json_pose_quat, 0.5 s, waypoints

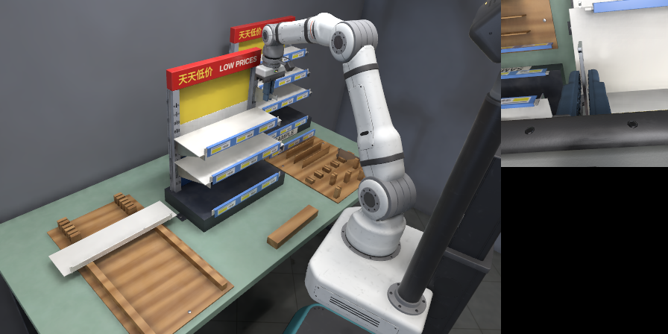R 586 -292 343, 0 0 -100, 21 98 0, 8. Base. Camera -20 883 937, 40 -72 -57, -84 -53 8
{"arm": {"position": [0.586, -0.292, 0.343], "rotation": [0.001, 0.105, 0.994, 0.001], "gripper": 0.008}, "base": [0.000, 0.000, 0.000]}

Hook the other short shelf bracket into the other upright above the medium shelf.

{"arm": {"position": [0.585, -0.292, 0.346], "rotation": [0.000, 0.107, 0.994, 0.000], "gripper": 0.023}}
